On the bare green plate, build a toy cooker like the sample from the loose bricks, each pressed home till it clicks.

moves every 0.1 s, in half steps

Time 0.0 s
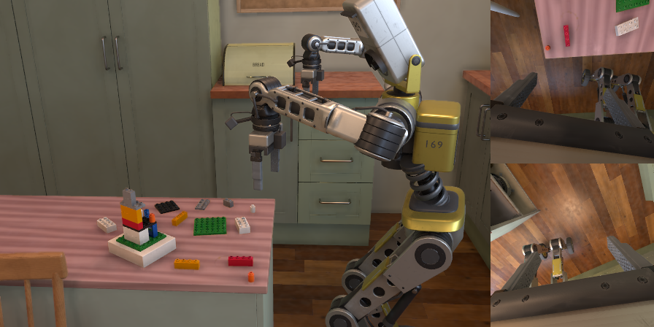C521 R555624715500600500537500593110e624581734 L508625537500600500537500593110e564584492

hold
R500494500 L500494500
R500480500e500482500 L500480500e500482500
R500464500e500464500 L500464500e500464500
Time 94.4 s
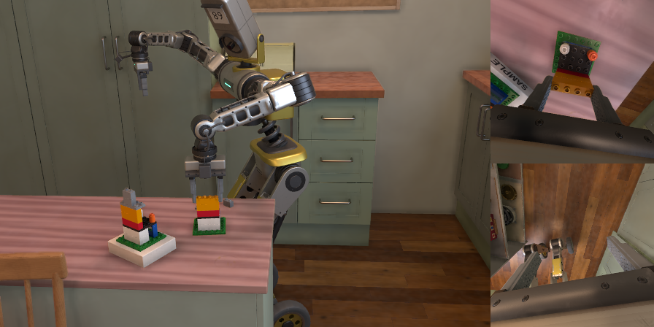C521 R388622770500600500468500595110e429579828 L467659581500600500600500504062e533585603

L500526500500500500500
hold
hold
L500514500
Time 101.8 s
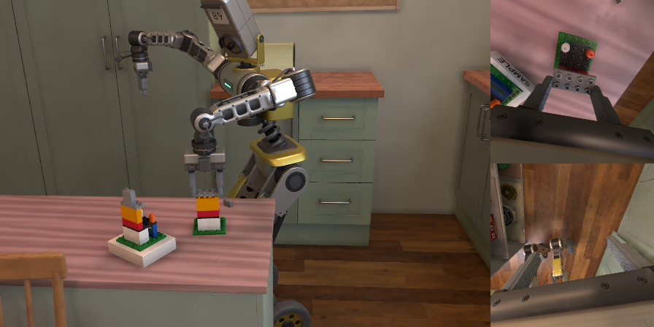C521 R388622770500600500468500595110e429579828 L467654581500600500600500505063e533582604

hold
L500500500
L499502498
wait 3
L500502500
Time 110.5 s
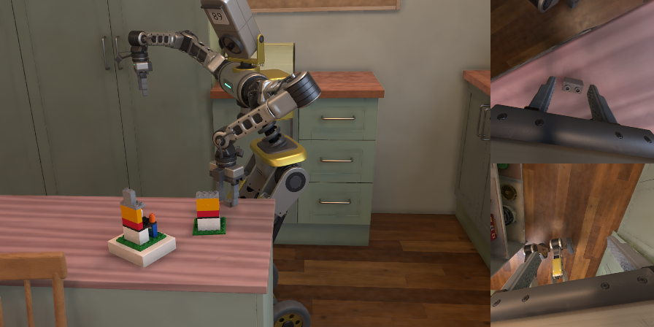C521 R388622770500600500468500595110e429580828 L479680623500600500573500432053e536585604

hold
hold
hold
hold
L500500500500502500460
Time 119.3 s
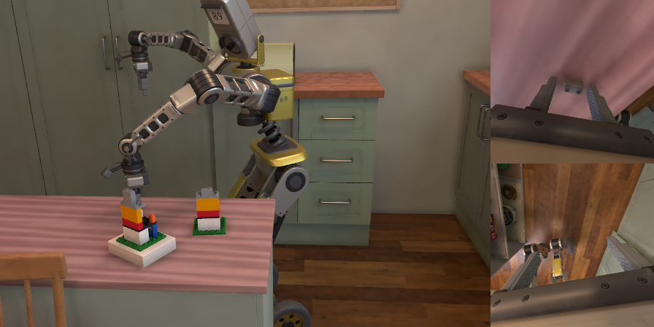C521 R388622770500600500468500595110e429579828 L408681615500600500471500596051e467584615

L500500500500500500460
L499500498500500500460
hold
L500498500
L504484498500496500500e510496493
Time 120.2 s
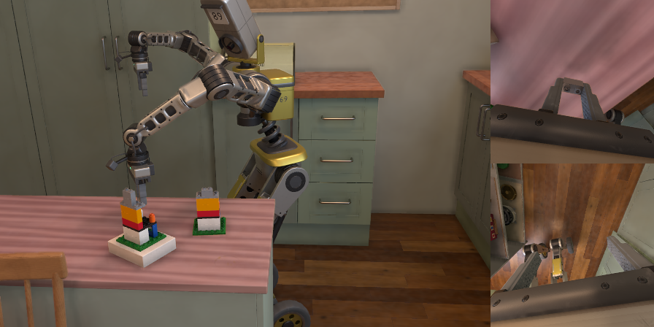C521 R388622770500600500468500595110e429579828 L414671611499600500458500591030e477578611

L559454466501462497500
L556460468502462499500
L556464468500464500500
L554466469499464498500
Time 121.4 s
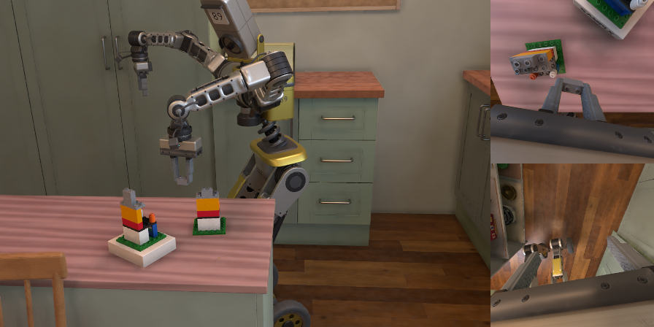C521 R388622770500600500468500595110e429580828 L451646590499600500404499527030e518570606

L563468464499464498500
L564482462499466498500
L563496464499472498500
L540514477500480500500
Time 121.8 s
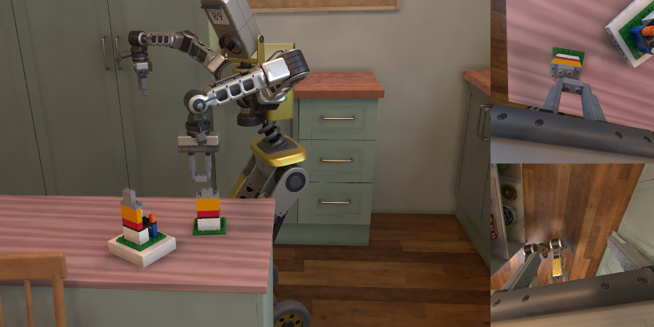C521 R388622770500600500468500595110e429580828 L463642583500600500400500504030e530569609

L516528491500490500500
L503522497
hold
L500500500500500500500
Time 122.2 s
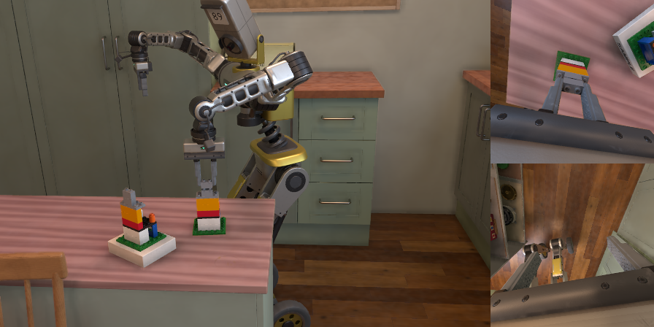C521 R388622770500600500468500595110e429580828 L467646581500600500400500497030e531571608

hold
hold
L499498503
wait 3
L498500501
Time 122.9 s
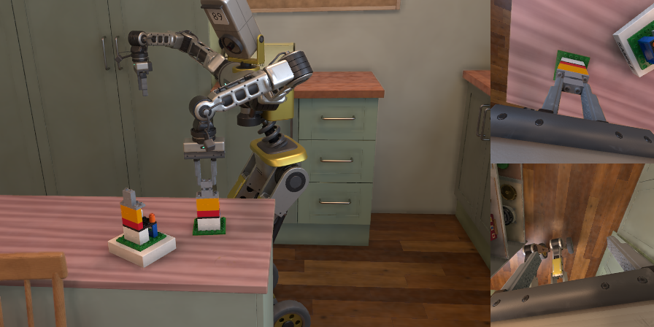C521 R388622770500600500468500595110e429580828 L467645581500600500400500497030e531571608

hold
hold
hold
L500502500
L500506500
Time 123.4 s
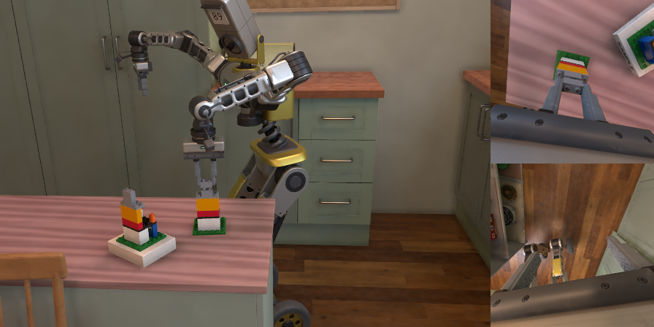C521 R388622770500600500468500595110e429580828 L467646581500600500400500497030e531571608

L500516500
L500522500
L500522500
hold
hold
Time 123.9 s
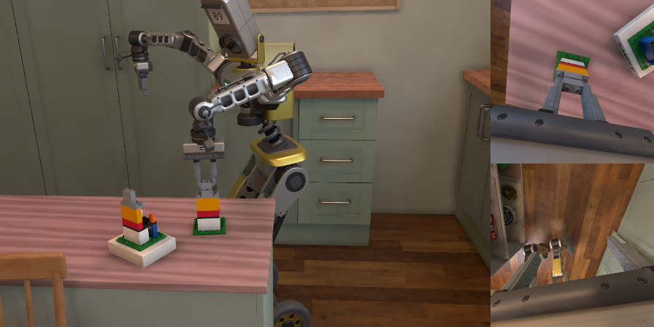C521 R388622770500600500468500595110e429580828 L467646581500600499400500497030e530571608

L500510500
L500500500
L500496500
hold
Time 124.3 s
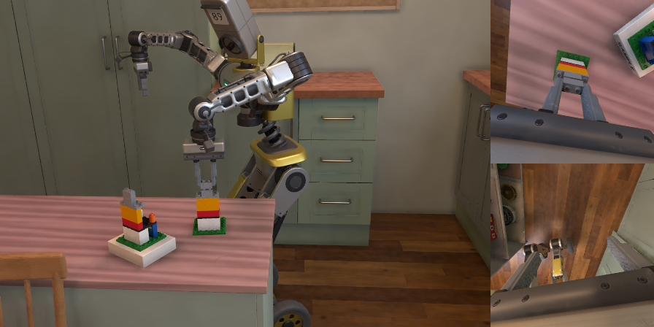C521 R388623770500600500468500595110e429580828 L467646581500600500400500497030e531571608

hold
hold
L500504500
L500508500e496496500
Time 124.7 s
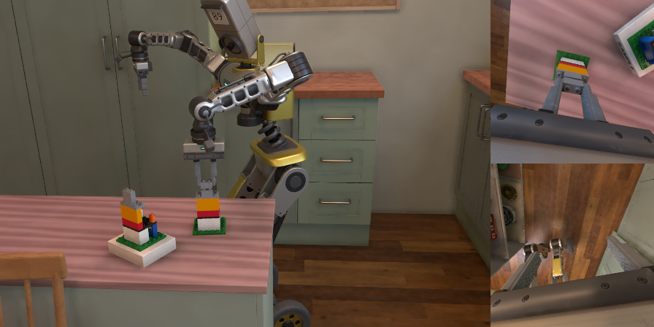C521 R388622770500600500468500595110e429580828 L467646581500600500400500497030e531571608

L500508500
hold
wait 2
L500502500
L500498500
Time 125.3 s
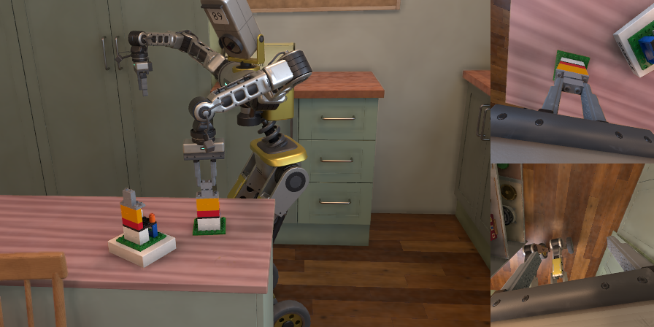C521 R388622770500600500468500595110e429579828 L467646581500600500400500497030e530570608

L500496500
L502496499
hold
hold
hold
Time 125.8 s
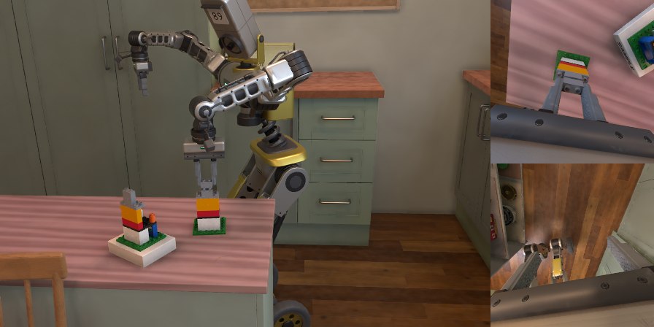C521 R388622770500600500468500595110e429579828 L467646581500600500400500497030e531570608

L500504500
L500510500
hold
hold
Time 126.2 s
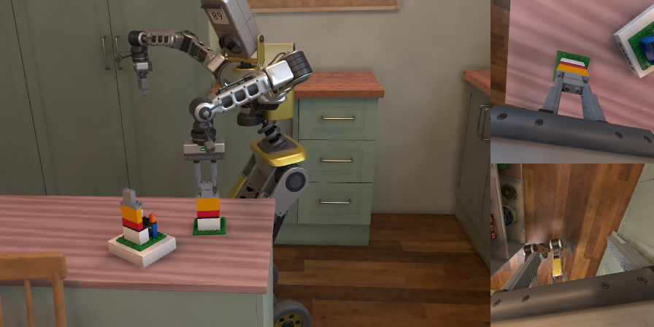C521 R388622770500600500468500595110e429579828 L467647581500600500400500497030e530571608

L500514500
L500522500
L500520500
hold
hold
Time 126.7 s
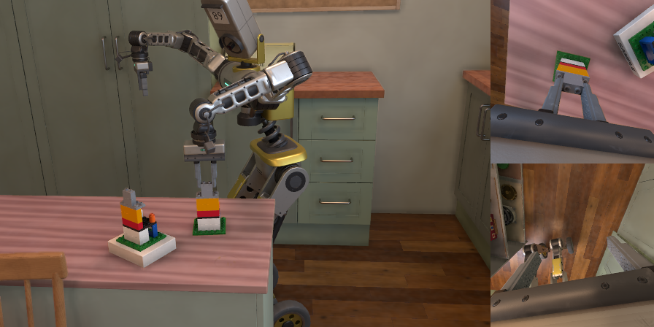C521 R388622770500600500468500595110e429579828 L467647581500600500400500497030e530571608

L500510500
L500502500
hold
L500502500500500500510
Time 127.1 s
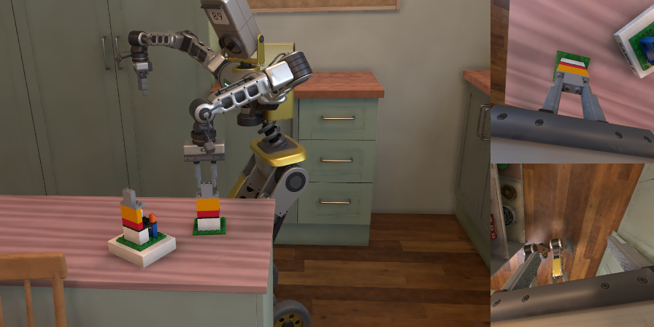C521 R388622770500600500468500595110e429580828 L467647581500600500400500497031e530571608

L500502500500500500509
L500500500
hold
L500496500
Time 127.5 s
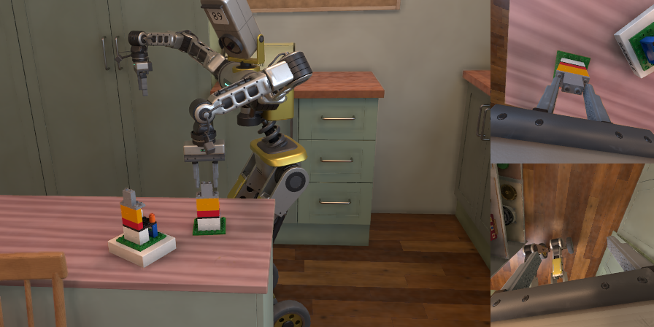C521 R388622770500600500468500595110e429579828 L467647581500600500400500497039e530571608

L500486500
L501474502500500500517
L503460512
L506450523500500500519
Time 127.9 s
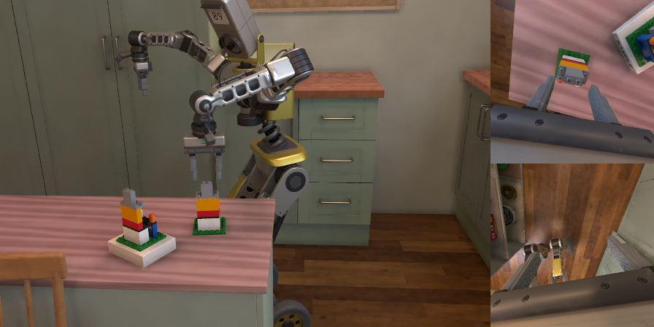C521 R388622770500600500468500595110e429579828 L467642582500600500400500497056e532569609

L510444541
L513448551e524464533
L511466543
L508486527
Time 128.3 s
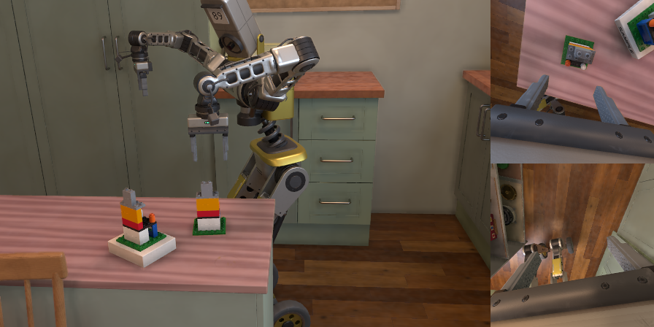C521 R388622770500600500468500595110e429579828 L470631592500600500400500497075e536562616

L505498511
L502500504
hold
L500500500
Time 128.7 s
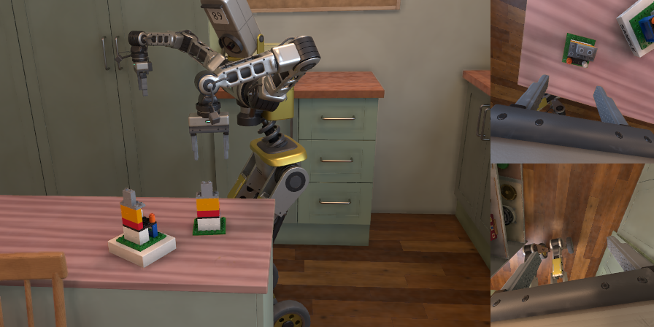C521 R388622770500600500468500595110e429579828 L470631593500600500400500497075e537562616

hold
hold
hold
hold
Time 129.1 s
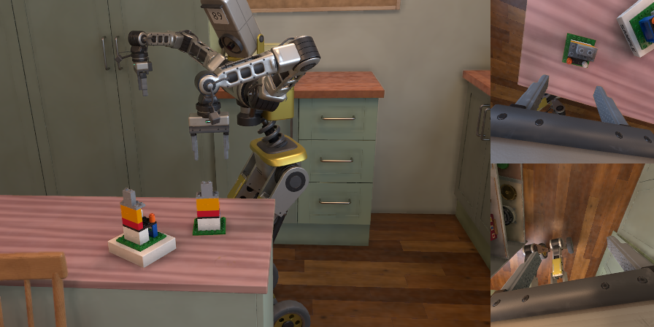C521 R388622770500600500468500595110e429579828 L470631593500600500400500497075e537562616

done
